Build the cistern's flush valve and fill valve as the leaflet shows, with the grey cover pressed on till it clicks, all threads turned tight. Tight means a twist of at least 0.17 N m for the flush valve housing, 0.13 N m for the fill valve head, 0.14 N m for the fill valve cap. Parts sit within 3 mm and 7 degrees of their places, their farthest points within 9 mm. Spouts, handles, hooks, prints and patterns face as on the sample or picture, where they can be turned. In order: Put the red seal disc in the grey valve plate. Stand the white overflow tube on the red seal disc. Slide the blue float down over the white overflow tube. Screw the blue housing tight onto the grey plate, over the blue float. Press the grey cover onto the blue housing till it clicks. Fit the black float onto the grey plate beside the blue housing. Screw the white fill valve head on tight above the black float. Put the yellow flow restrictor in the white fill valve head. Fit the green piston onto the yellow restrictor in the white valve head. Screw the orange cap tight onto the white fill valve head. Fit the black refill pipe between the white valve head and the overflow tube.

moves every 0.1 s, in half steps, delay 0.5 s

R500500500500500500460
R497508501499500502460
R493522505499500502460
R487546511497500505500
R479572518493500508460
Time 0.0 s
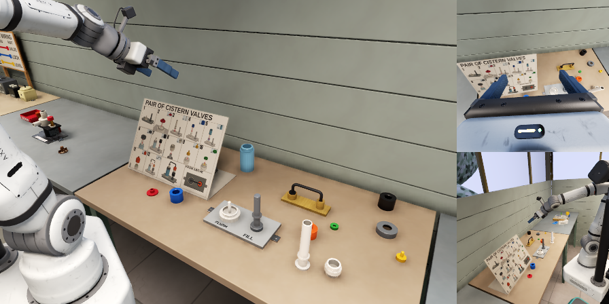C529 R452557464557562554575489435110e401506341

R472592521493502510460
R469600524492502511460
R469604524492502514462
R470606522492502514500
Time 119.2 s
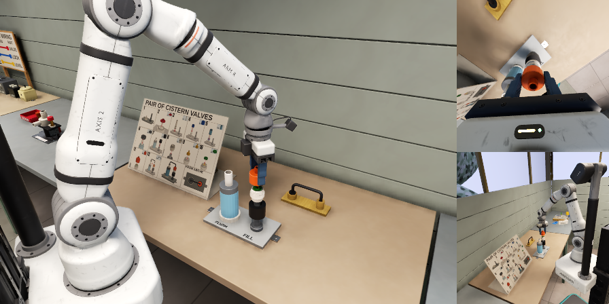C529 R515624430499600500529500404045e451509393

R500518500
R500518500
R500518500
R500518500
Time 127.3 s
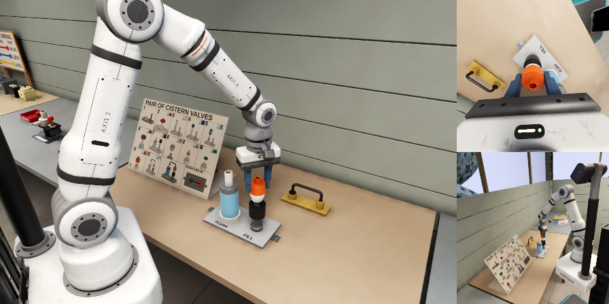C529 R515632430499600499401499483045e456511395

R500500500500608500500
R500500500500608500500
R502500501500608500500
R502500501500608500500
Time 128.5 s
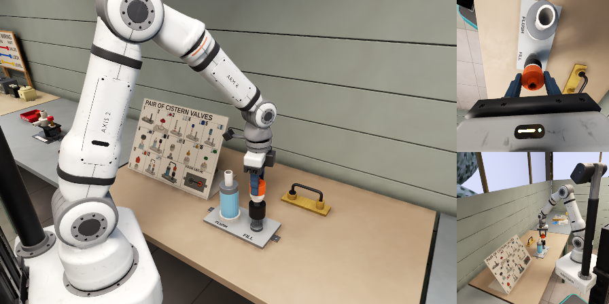C529 R515632430500600500553501585045e456511395

R500500500500604500500
R500500500500586500500
R500500500500564500500
R502500501500544500500
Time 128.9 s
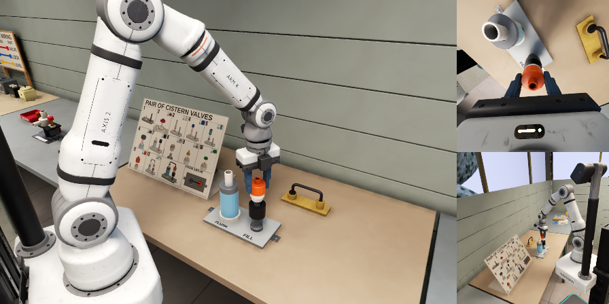C529 R515633430500600500597500523045e456511395

hold
hold
hold
R500500500500506500513
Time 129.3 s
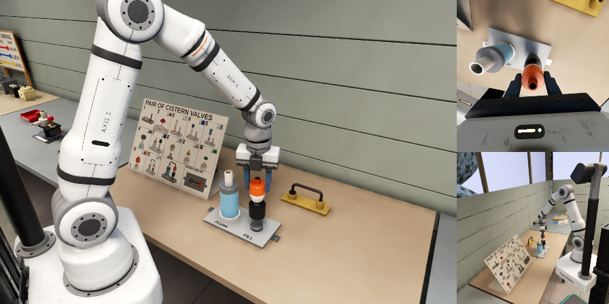C529 R515633430499600499594500466046e456511395

hold
hold
hold
R501490498
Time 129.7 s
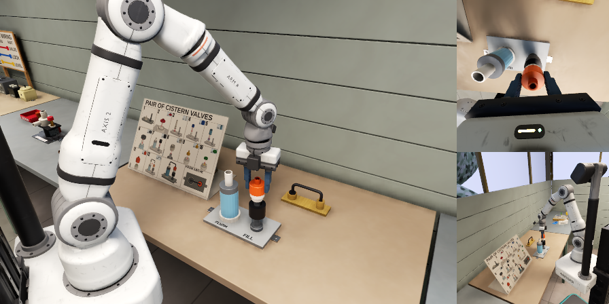C529 R515633430499600499591500459045e456511395

R501476498
R500458500500500500474
R500440500500498500500
R507442503500488500500
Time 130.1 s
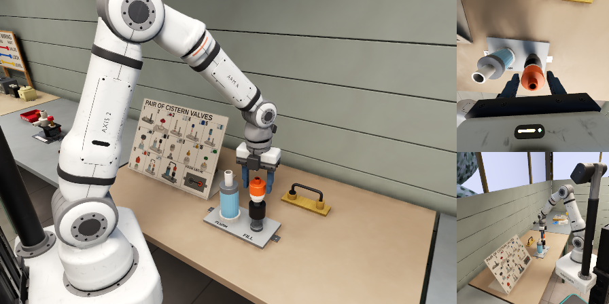C529 R515633430499600499590500457058e456511395

R520462509500472500500
R545492521500456500500
R571516532499444502500
R590534540500438500500
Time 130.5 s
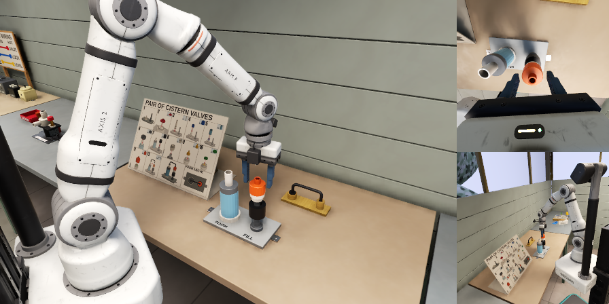C529 R516624430499600499591500458054e452509393

R595542542500436500500
R595546542500436500500
R595548542502438501500
R595550542503438499500
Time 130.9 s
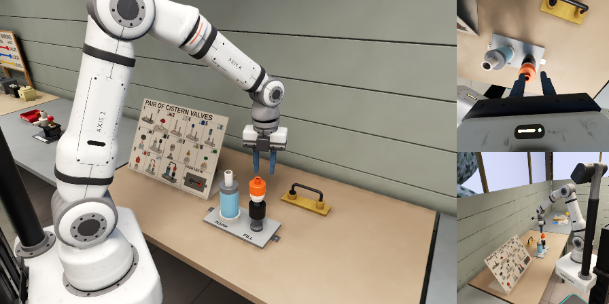C529 R524621434499600499599501485032e457511395

R595550542501438498500
R589552542501438498500
R583556539501438498500
R566552530501448498500
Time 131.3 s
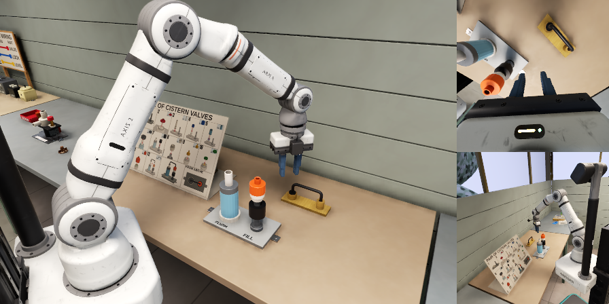C529 R544630443498600499595502531032e475523405

R541542517501462498500
R518526508501478498500
hold
hold
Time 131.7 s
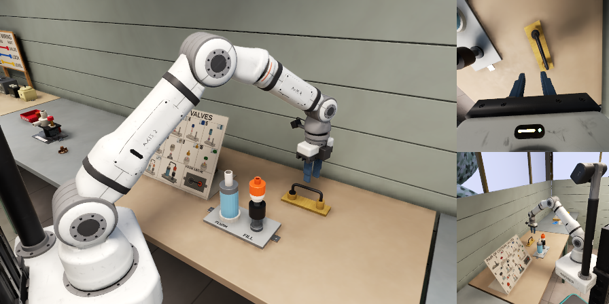C529 R563642451499600499572501569032e490540412

R498500499500500500500
hold
R500506500
R500518500
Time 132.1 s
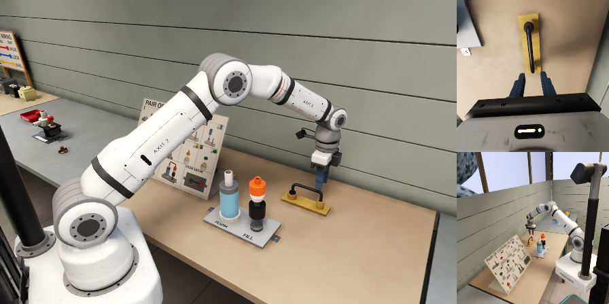C529 R569648454499600499558501582032e495548415

R501532498
R499544497
R499546497
R498538499
R500524500500502500500
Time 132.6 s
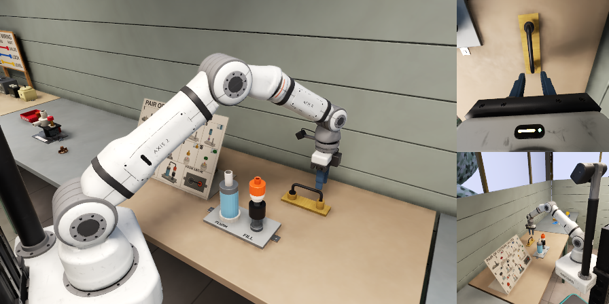C529 R569649454499600499558501582032e496548415

hold
R500502500
R500500500500500500476
hold
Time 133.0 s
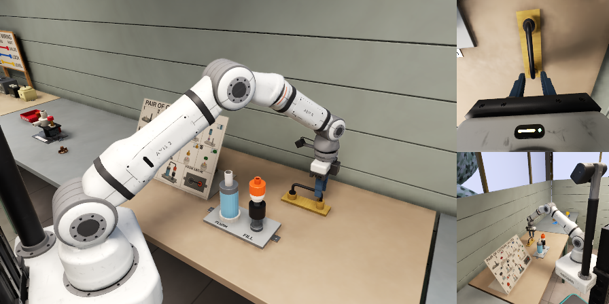C529 R568657453499600499558501582032e498552416

hold
hold
hold
hold
hold
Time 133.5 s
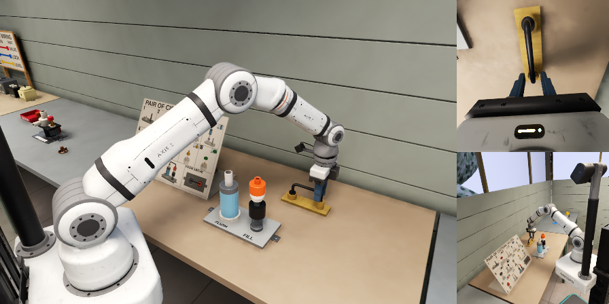C529 R569660453499600499558501581032e498553416

hold
hold
hold
R500486500
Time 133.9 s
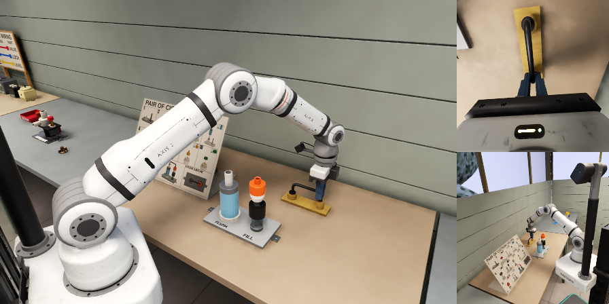C529 R569660453499600499558501581009e498553416

R500470500
R500452500
R496442498
R478438491
R458436482
R434434472
R421434467
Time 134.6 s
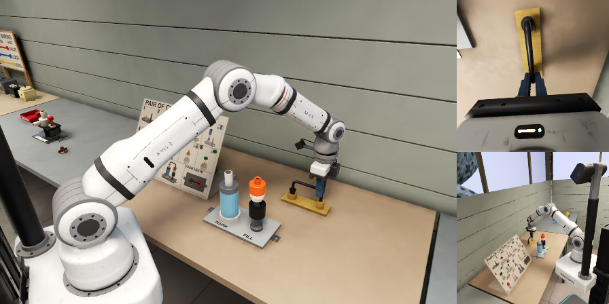C529 R569654453499600499558501581009e497550415

R413436464
R410438462
R409438464
R409440464
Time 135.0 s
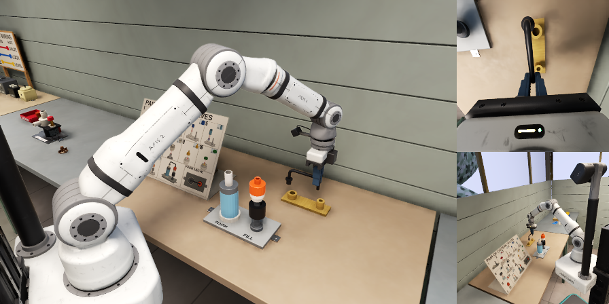C529 R561641450500600499558501581009e488538411

R410440462
R410444462
R412450463
R417460465
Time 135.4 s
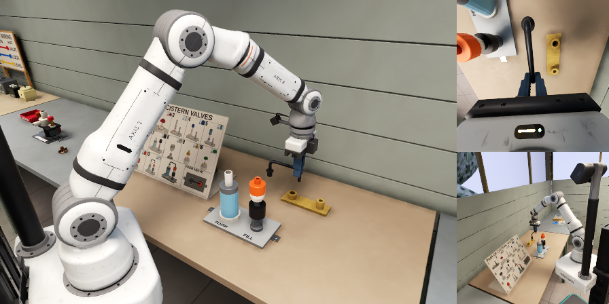C529 R542627442500600499558500581009e472521403

R439480474
R465500485
R486508496
hold
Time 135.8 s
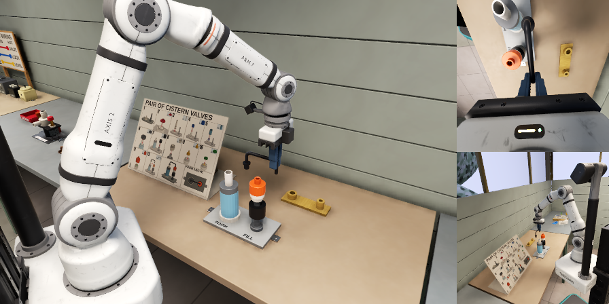C529 R524616435500600499558500581009e454510394

R498500499500498500500
hold
hold
R502506501
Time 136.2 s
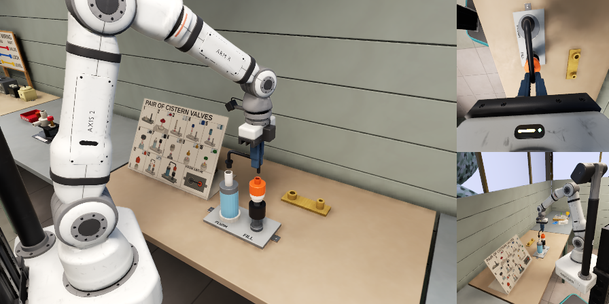C529 R515614431500600499558501581009e446507390

R502514501
R500518500
R500518500
R500518500
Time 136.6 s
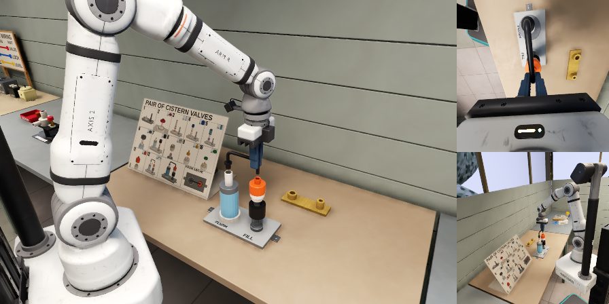C529 R514614431500600499558501582009e446507390

R500516500
R500510500
hold
hold
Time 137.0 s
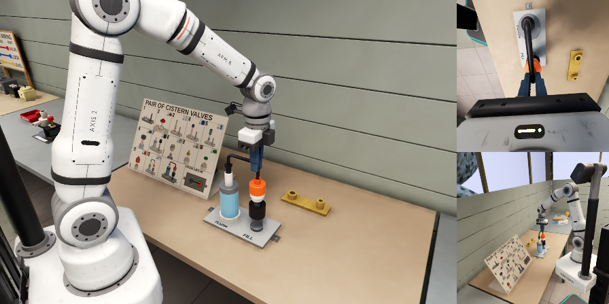C529 R515617431500600499558501582009e448507391

R500504500500500500495
R500506500500500500495
R500506500500500500495
hold
R500508500
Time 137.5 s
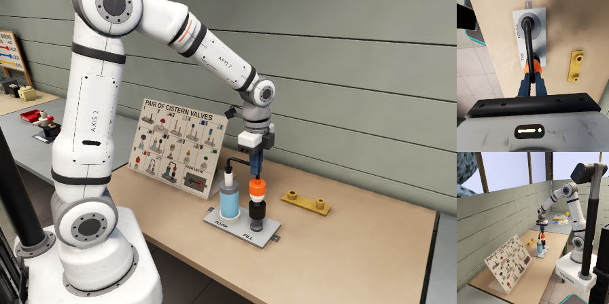C529 R515619431500600499558501582009e448508391

R500512500
R500516500
R500518500
R500520500
R502522501
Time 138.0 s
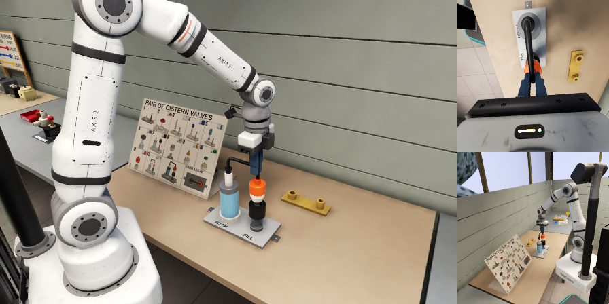C529 R514619431500600499558500582009e448508391

R502524501
R501524498
R501526498
R501528498
